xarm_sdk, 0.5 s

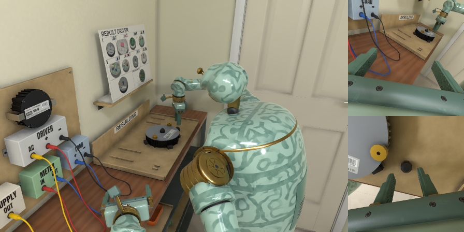R 541 -373 73, 1 0 -100, 68 -73 1, 44. L 329 301 147, 63 -75 -19, -75 -65 10, 110. Base. Camera -96 767 677, 46 -79 -40, -86 -51 3
right.set_servo_cartesian([541.3, -372.7, 73.1, 179.6, -0.4, 43.0])
right.set_gripper_position(342)
left.set_servo_cartesian([328.5, 300.8, 147.4, 151.2, -77.8, -20.6])
left.set_gripper_position(850)
base.move(0.0, 0.0, 0.0)

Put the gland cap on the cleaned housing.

right.set_servo_cartesian([541.2, -372.7, 60.1, 179.4, -0.4, 64.3])
left.set_servo_cartesian([328.7, 300.8, 147.3, 151.3, -77.8, -20.6])
base.move(0.0, 0.1, 0.0)
